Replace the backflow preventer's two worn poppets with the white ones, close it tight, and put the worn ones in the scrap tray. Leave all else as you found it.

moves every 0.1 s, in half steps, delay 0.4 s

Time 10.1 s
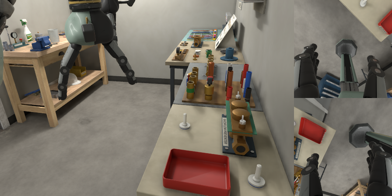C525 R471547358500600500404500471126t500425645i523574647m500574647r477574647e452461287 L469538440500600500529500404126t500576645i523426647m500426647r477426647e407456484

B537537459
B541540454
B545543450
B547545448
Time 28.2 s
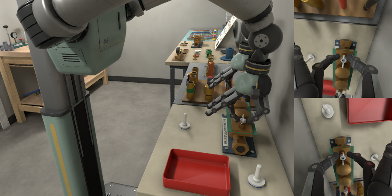C525 R568592389492600504405491529016t500481644i523602630m500515645r477602630e511489357 L584591439492600503595508471015t500519644i523398630m500486645r477398630e554492498

R496500500500508500500t500503501m500498501 Lt500497501m500503501
Rt500504500m500496500 Lt500495500m500505500
Rt500505500m500494500 Lt500495500m500505500
R498498502t500505500 L498498502t500495500m500505500
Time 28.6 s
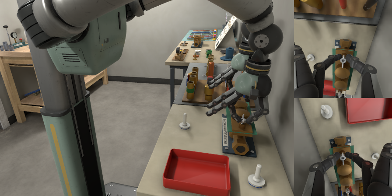C525 R568592389492600504407491534012t500484644i523601631m500513645r477603629e511490356 L584591439492600503595508471010t500516644i523399631m500489646r477399631e554492498

Rt500504500m500495500 Lt500497500
Rt500501500m500498499 Lt500497498i500497497m500505497r500497497
Rt500503498i500500499m500494497r500498502 Lt500497498i500499499m500506497r500499499
Ri500498502r500495504 Lt500494498i500501501m500508497r500501501
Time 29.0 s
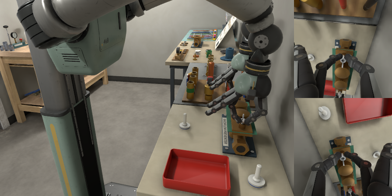C525 R568592388492600505408491538005t500487645i523601631m500510647r477603629e510490356 L584591438492600503595508471003t500513645i523402633m500492647r477402633e554492498

Rt500505498i500496503m500493497r500494505 Li500501501r500501501
Rt500504499m500495498r500495504 Li500501501r500501501
R498490500i500498501r500495504 L498492502
R498478500i500497502r500495504 L498480502
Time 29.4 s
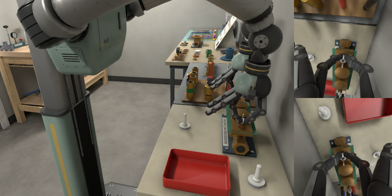C525 R568592389492600505408491538001t500489645i523600631m500507647r477603629e510490356 L584591438492600503595508471000t500512645i523403634m500494647r477403634e554492498

R492470501i500495503 L494470501
R481468504 L486470502
R457474507500498500500e482478484 L467476510
R428486510e472480467 L442482517
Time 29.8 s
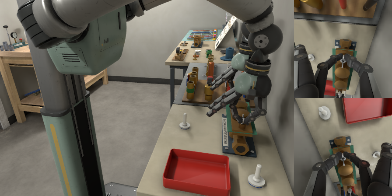C525 R568592388492600504408490538000t500489645i523596635m500507647r477597634e510490356 L584591439492600503595508471000t500511645i523404635m500494647r477404635e554491498

R408500511500496500500e467490454 L421492523
R398516512500494500500e467500452 L406504525
R398532512 L404516527
R404548513500496502500 L406526527e502510536
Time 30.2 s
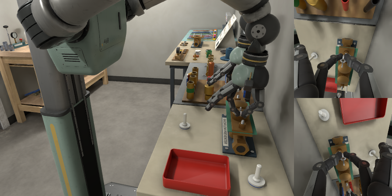C525 R564586389492600504408491537000t500489645i523591637m500507647r477593637e507485353 L581585440492600503595508471000t500511645i523405635m500494647r477405635e553488501

R418562513500494502500 L412538526498500502500e503516525
R430578510500494500500 L417550525i500501501m500508496r500501501
R449586508502496500500 L427562522
R467590504500496500500 L439574519
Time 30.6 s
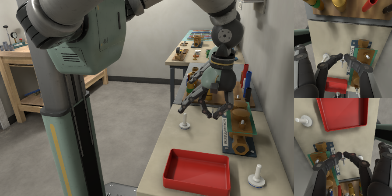C525 R542589392492600504406491534000t500489645i523591638m500507647r477593637e499485342 L562586445493600503595508471000t500511645i523405635m500494647r477405635e552487512

R484574500500496500500 L456578513
R492550501e513530506 L473578507
R498528502t500502499m500497499 L485566504
R500510500t500499500m500499500 L494544503
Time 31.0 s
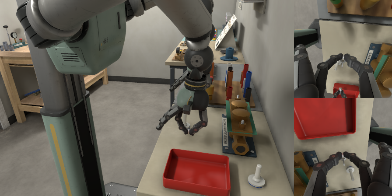C525 R527606394491600504405491531000t500489645i523591638m500507647r477593637e500494338 L545597450493600502595508471000t500511645i523405636m500494647r477405636e554492516

R498502500m500501500 L498524502t500497499m500504498
L498510502t500501500m500501500
Rt500498500m500501499 Lm500499500
Rt500498500m500501499 Lt500501500
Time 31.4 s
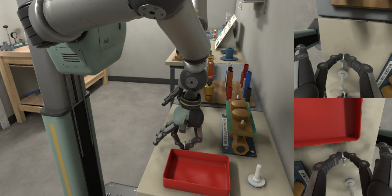C525 R526618394491600504405490529000t500489645i523591638m500507647r477593637e503502339 L539614452492600502595508471000t500511645i523405636m500494647r477405636e557504513

Rt500493500i500501500m500505499r500501500 Lt500501500m500499500
Rt500489500i500506496m500509500r500505496 Lt500502500
Rt500488501i500508494m500507501r500507494 Lt500506500i500499500m500495499r500499500
Rt500489501i500508494m500505501r500507494 Lt500510499i500496497m500491499r500496497
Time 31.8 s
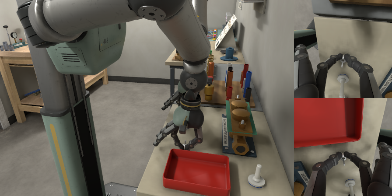C525 R526618394491600504405491529002t500489645i523591638m500509647r477593637e503502339 L538617452492600502595508471001t500511645i523405636m500493647r477405636e557506513

Rt500491501i500506495r500508493 Lt500511499i500495496r500495496
Rt500493501i500504497r500506495
Ri500502498r500505495 Lt500501500i500496496r500496496
R498488500 L498488500t500498500i500496496r500496496
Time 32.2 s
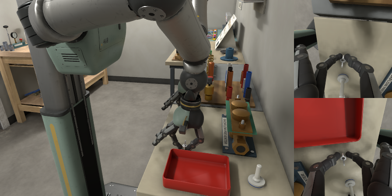C525 R525618394491600504405491529015t500483644i523595635m500515646r477595636e503502339 L538617452492600502595508471004t500513645i523405636m500491647r477405636e557506513

R498468500500502500500t500497502i500501499r500503497 L498466500t500496500e494472497
R500452502500510500500t500496501m500506500r500504496 L502444500t500503500i500497498m500494500r500497498e491456505
R504448504498524500500t500499500r500504496 L510426503500500498500e488452517
R509450507498532500500t500501500 L523418507i500496496r500496496e485450526
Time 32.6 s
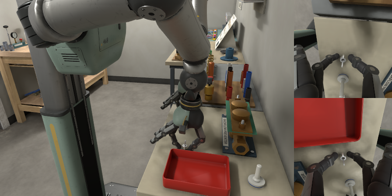C525 R525618394491600504405491529022t500477644i523602630m500517647r477600632e503501339 L538617452492600502595508471021t500522645i523401633m500483647r477401633e557506513

R515454510498534500500 L541418509500500498500
R523456511498534500500 L561428509498500496500
R529460511498534500500 L573440513
R533464514498534500500r500504496 L581450515500500498500
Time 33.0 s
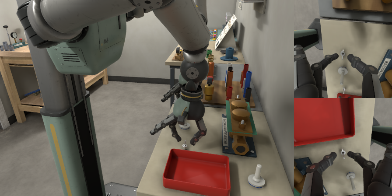C525 R526609394492600504408491538029t500474646i523603629m500521647r477599632e501497338 L540606452493600502595507471025t500522645i523400632m500479647r477400632e555498515

R534468516498534498500 L587460516500500498500
R536472516498534498500 L589468514500500496500e494484499
R538476517498534500500 L591474515e497486492
R538478517498536500500r500504496 L591480517498500496500e499492488
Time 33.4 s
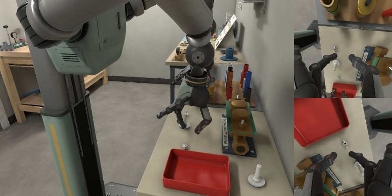C525 R531600396493600504421492560030t500475645i523603629m500523647r477598633e500493339 L552590454495600501595505471029t500524645i523398629m500477647r477398629e552489522

R542480517498536498500 L589486516498500496500
R542482519498534498500 L577490513
R542484517498534500500e520498533 L557494511500500496500
R542486517498534500500r500504496e522500535 L534496506
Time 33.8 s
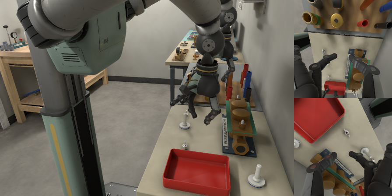C525 R540594400495600504439493579030t500475645i523603629m500523647r477598633e503491343 L572583458496600501595504470029t500524645i523398629m500477647r477398629e550485523

R542488519498534498500e522502535
R542490519498534498500 L500498500
R542490517498534498500
R542490517498534500500r500504496
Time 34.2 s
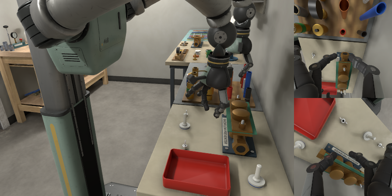C525 R550590403496600504462495593030t500475645i523603629m500523647r477598633e507490349 L589581461498600500596502470029t500524645i523398629m500477647r477398629e550485520

R542492517498534500500
R544494519498534498500e521508545
R544494519498534498500e518498552
R540494517498532498500e516496552
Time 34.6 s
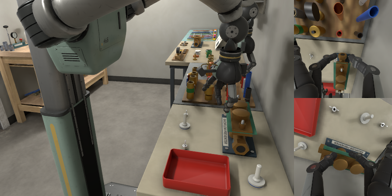C525 R560588408498600503488497599030t500475645i523603629m500523647r477598633e511491356 L591581461499600500596501470029t500524645i523398629m500477647r477398629e551485519

R537494514498528498500r500504496
R525498511498520498500
R510500503500510500500
hold
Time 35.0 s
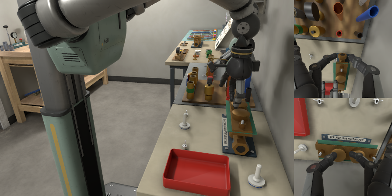C525 R570587412498600502514498599030t500475645i523603629m500523647r477597634e515492366 L592581461499600500596501470029t500524645i523398629m500477647r477398629e551485520

hold
Rr500504497
hold
hold
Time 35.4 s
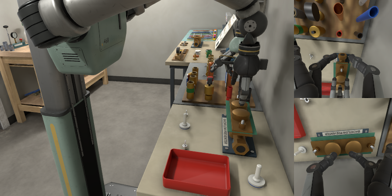C525 R576587414499600501529499596030t500475645i523603629m500523647r477597634e518493373 L592581461499600500596501470029t500524645i523398629m500477647r477398629e551485520

Rr500504496
hold
R496498496r500504497 L496498498
hold
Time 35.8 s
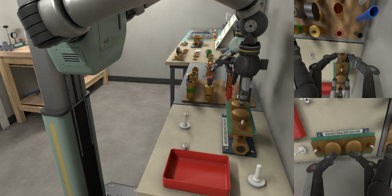C525 R576587414499600502529499596030t500475645i523603629m500523647r477598633e518492373 L591581461499600500596501470029t500524645i523398629m500477647r477398629e551485520

hold
hold
Lt500503501i500501501m500498501r500501501
Lt500515505i500508507m500485504r500508507
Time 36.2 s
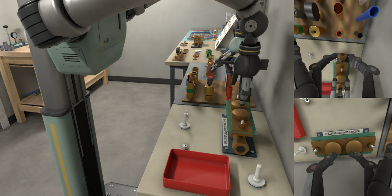C525 R576587414499600502529499596030t500475645i523603629m500523647r477600631e517492372 L591581461499600500596501470029t500524645i523398629m500477647r477398629e551485519

Lt500530505i500518513m500467504r500518513
Lt500543501i500525515m500460500r500525515
Lt500540496i500522512m500463496r500522512
Lt500529495
Lm500487497
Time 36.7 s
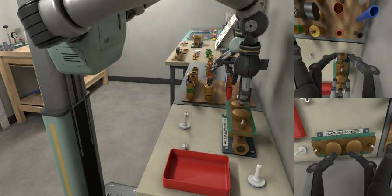C525 R576587414499600501529499596030t500475645i523603629m500523647r477603629e517492372 L591581461499600500596501470035t500527646i523399630m500474648r477399630e551485519

hold
hold
Rt500498501i500498502m500503501r500498502
Rt500485504i500492507m500515503r500492507
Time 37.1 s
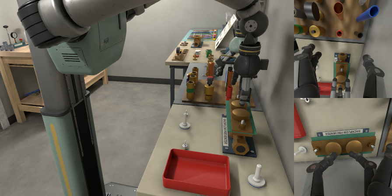C525 R576587414499600501529499596030t500475645i523603629m500523647r477603629e517492372 L591581461499600500596501470119t500568647i523423645m500431648r477423645e551485519

Rt500470504i500482513m500530503r500482513
Rt500457500i500475515m500544499r500478514
Rt500460496i500478512r500480511
Rr500485507
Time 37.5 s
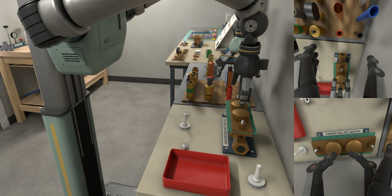C525 R576587414499600501529499596031t500475646i523603629m500523647r477603629e517492372 L591581461499600500596501470126t500576645i523425646m500426646r477425646e551485519

Rt500485496m500512497
Rt500493498
hold
hold
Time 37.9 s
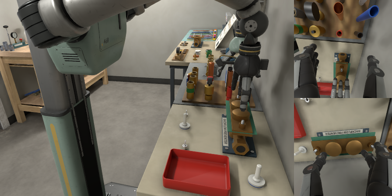C525 R576587414499600501529499596105t500440649i523580644m500562649r477582643e517492372 L591581461499600500596501470126t500576645i523425646m500426647r477425646e551485519

R498516502t500501500i500499500m500499500
R500534504t500505502i500497501m500497501r500497501
R500540504t500501500i500498500m500498500r500498500
R498536502t500503501i500498501m500498501r500498501
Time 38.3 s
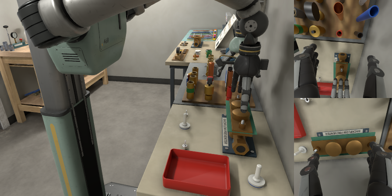C525 R576587414499600501529499596126t500425645i523575646m500574647r477574646e517492372 L591581461499600500596501470126t500576645i523425646m500426647r477425646e551485519

R496526500t500513504i500493502m500493502r500493502
R496518498500500498500t500501499i500498500m500498500r500498500
R496508496t500499499i500495499m500495499r500495499
R495502495t500495498i500494499m500503499r500495499
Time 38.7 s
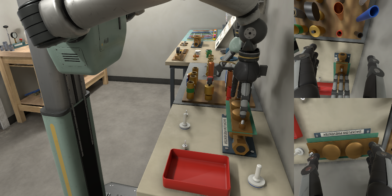C525 R577593414499600501529499596126t500427646i523573647m500572647r477572647e519496373 L591581461499600500596501470126t500576645i523425646m500426647r477425646e551485519

Ri500491499r500491499
Rt500505501i500500501m500496501r500499500
Rt500521504i500495502m500486503r500494502
Rt500535504i500488503m500479503r500489503
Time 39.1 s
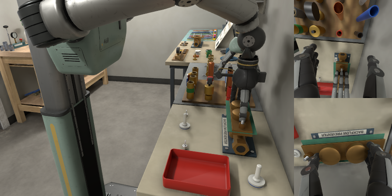C525 R577597414500600501529499596121t500430646i523568648m500569647r477568648e519499372 L591581461499600500596501470126t500576645i523425646m500426647r477425646e551485519

Rt500535502i500484502m500479503r500485502
Ri500486501m500475503r500487501
Rt500532501i500485501m500474503
hold
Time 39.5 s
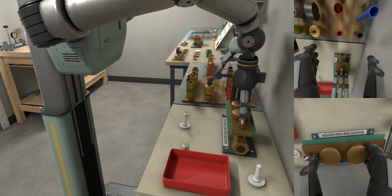C525 R576597414500600502529499596120t500432646i523564648m500569647r477562647e519499372 L591581461499600500596501470126t500576645i523425646m500426647r477425646e551485519

hold
hold
R496496502
hold
hold
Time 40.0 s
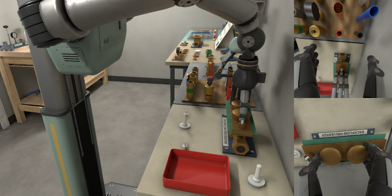C525 R576597414500600501529499596116t500435647i523560648m500569646r477558648e519499372 L591581461499600500596501470126t500576645i523425646m500426647r477425646e551485519

Rt500533499i500486500m500477502r500488500
R496486500
R496466500
R498444500500500500500
R496430502t500532500r500488501
R479428508t500531501i500485501m500476503r500489501e488460501
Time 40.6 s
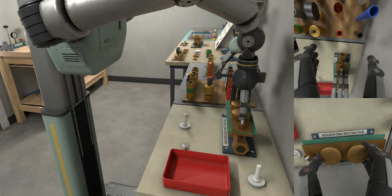C525 R576597414500600501529499596111t500438647i523558648m500567646r477555648e519499372 L591581461499600500596501470126t500576645i523425646m500426647r477425646e551485519

R454440517t500530501i500486501e483458488
R433470524t500529501m500476503r500490501e482462484
R422508529e490486483
R424540527e500514484
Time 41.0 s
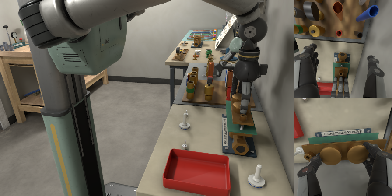C525 R576589414499600501529499596113t500437646i523559647m500568646r477556648e518494372 L592581461499600500596501470126t500576645i523425646m500426647r477425646e551485520

R437560523e509534489
R450576518e515546496
R464582512e518562500
R475582507e518566504
